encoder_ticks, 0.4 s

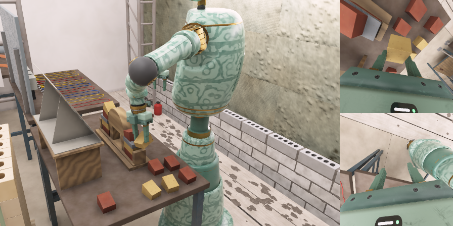R joints 45 72 -80 121 83 -81 2, 296 -332 181, -1 0 -100, -96 27 1, 59. L joints 74 71 -120 131 79 -83 -22, 220 330 182, -11 13 -99, -89 43 16, 50. Torso joints 474. Base. Camera -108 1388 800, 17 -90 -41, -98 -20 2
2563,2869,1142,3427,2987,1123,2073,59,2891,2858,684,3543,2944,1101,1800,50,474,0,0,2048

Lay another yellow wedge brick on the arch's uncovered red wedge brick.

2563,2870,1142,3428,2988,1123,2073,59,2982,2825,683,3585,3028,1063,1487,43,473,0,0,2048
